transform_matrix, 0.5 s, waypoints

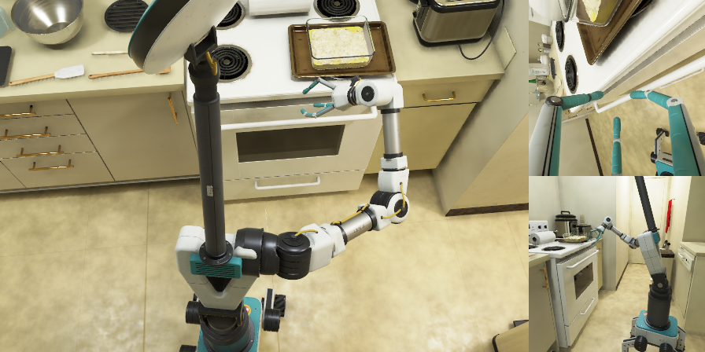R 704 -228 934, 33 66 -68, -66 -36 -67, 59, tips 0 -36 200, 31 18 199, -31 18 199. Base. Camera -327 -181 2298, 47 5 -88, 9 -100 -1
matrix: 0.678 -0.656 0.330 0.704 -0.664 -0.355 0.658 -0.228 -0.314 -0.666 -0.677 0.934; gripper: 0.059; thumb: 0.000 -0.036 0.200; index: 0.031 0.018 0.199; middle: -0.031 0.018 0.199
base: 0.000 0.000 0.000

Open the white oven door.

matrix: 0.453 -0.807 0.379 0.689 -0.778 -0.150 0.610 -0.375 -0.435 -0.572 -0.696 0.872
